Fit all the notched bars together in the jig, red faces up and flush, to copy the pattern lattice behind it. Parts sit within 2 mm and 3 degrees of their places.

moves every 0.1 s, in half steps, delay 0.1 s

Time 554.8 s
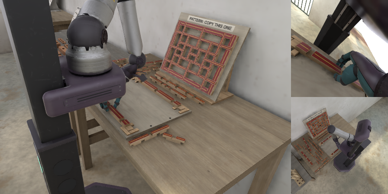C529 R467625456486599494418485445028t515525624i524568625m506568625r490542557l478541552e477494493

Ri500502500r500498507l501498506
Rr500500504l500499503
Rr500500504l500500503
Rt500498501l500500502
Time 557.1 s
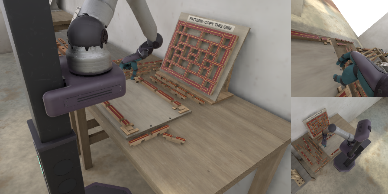C529 R484615522492600503404491525032t515523625i524570625m506571625r490540566l479539559e479492492

R535498659499562497500
R537498660500562496500
R538500658500560496500
R538500658499560497500
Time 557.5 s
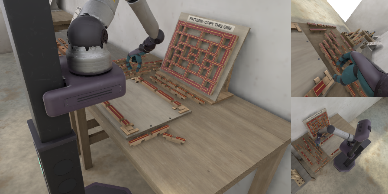C529 R490615549494600504418493557032t515523625i524570625m506571625r490540566l479539559e478499496

R538500658499560497500
R536502657499560497500
R534508649499556497500
R529514630499546497500
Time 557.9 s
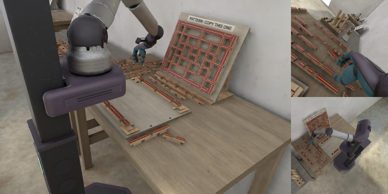C529 R497615576497600503442496581032t515523625i524570625m506571625r490540566l479539559e476510501

R524522599
R514522564501514498500
R507516532
hold
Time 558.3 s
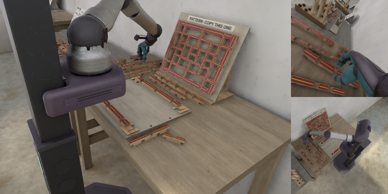C529 R501619592498600503455497589032t515523625i524570625m506571625r490540566l479539559e476523504

R500502500
hold
hold
R499500497
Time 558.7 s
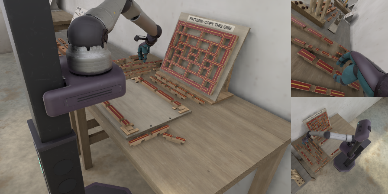C529 R501619593498600503456497590032t515523625i524570625m506571625r490540566l479539559e476523504

hold
R499500497
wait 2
R500516496
R503534495502500501500
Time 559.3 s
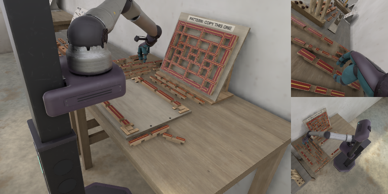C529 R501620593498600503456496590032t515523625i524570625m506571625r490540566l479539559e476524505

R503544495
R502540497
R499532497
R499522497
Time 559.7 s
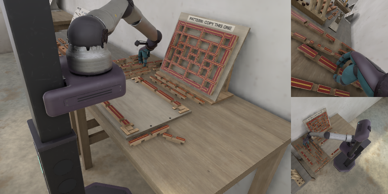C529 R501627593498600504456496590032t515523625i524570625m506571625r490540566l479539559e478529505

hold
Rt500506500i500495500m500495500
R499506497
Ri500494500m500495500
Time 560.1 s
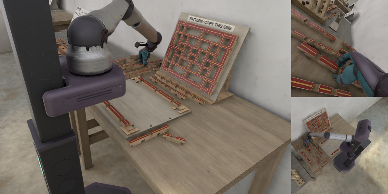C529 R502628593498600504456496590027t516524625i524566626m506567625r490540566l479539559e478530505

Rt499507499i500494500m500495500
Ri500494500m500495500
Rt499507499i500494499m500495500
Rt499502499i500499499m500495500
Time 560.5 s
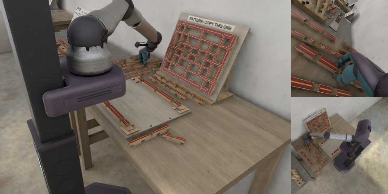C529 R502628593498600503456496590021t516525625i524561626m506561626r490540566l479539559e478530505

Rt500509498i499496499m500498499r500500499
Rt501517496i498493498m500496497r500500497l500500498
Rt501523494i498490497m499494496
R498502496t501522494m499493497r500500497l501500497
R498478496r500500497
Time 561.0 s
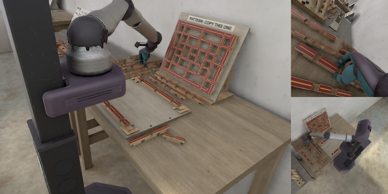C529 R502628593498600503456496590019t515526625i524560625m506561625r490540563l479540557e478530505

R493452492r500500497l501500498
R478426466m500492497r500500497l500500498
R456418433500498500500
R432438398498496499500r500500497l500500498
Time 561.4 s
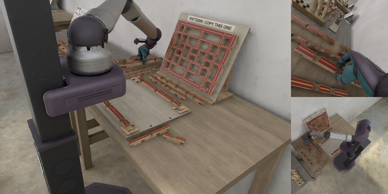C529 R499619589498600504456496590019t515527624i524560626m506561625r491540560l479540554e474518504

R418466374
R414488361497496498500r500501498l500501498
R420496355497494498500
R434498346495494497500
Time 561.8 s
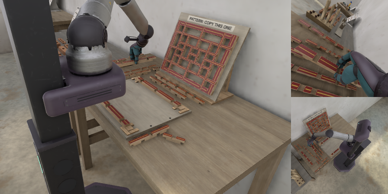C529 R485615568499600503454497589019t515527624i524560626m506561625r491540557l479541552e467498497

R451498340494494499500t503521494r499501499l500501499
R475498335
R496498334496494500500
R519500335t502520494r500502499
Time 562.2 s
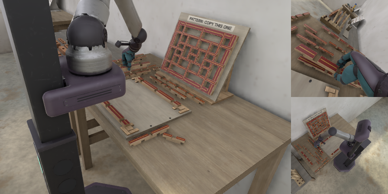C529 R479615541500600501451499587019t515527625i524560626m506561625r490541556l478542551e467486490

R534500337497494498500
R548500341497496498500
R556498343496496500500e546488480
R564498345496496500500e553496484
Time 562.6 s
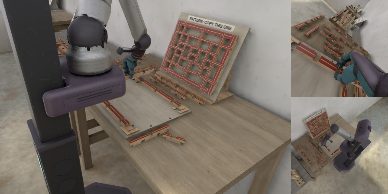C529 R485615518501600500449501586019t515527624i524560626m506561625r490543556l478542551e471482486

R566500346496494500500e561502487
R567500347e571508485
R567500347497496498500e576512484
R567498347497496498500e581516480
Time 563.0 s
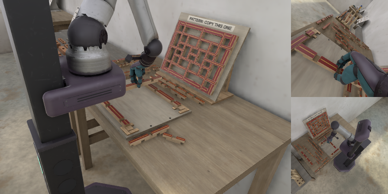C529 R498615489502600498447503585019t515527624i524560626m506561625r490543556l478542551e485482482

R567498347497496498500e585522477
R567498347497496498500
R566500349496496500500
R565504355496496500500
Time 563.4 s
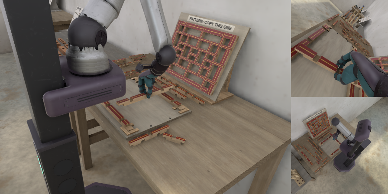C529 R509615464503600497445504583019t515527624i524560626m506561625r490543556l478542551e500486478

R560508364496496500500
R548514389497496498500
R535516416
R519514451
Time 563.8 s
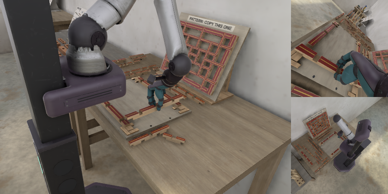C529 R518617444504600495443506582019t515527624i524560626m506561625r490543556l478542551e514492471

hold
R502504492
hold
hold
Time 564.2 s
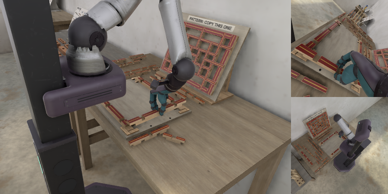C529 R519618441504600495443506582019t515527624i524560626m506561625r490543556l478542551e516494470

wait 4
R496508502500504500500
R495516504500508500500
R494520503
R497520501
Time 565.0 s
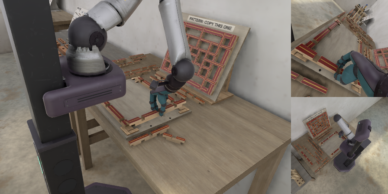C529 R519620442504600494445507583019t515527624i524560626m506561625r490543556l478542551e517495470

R498516499
R500512500
R497508501
R496504502
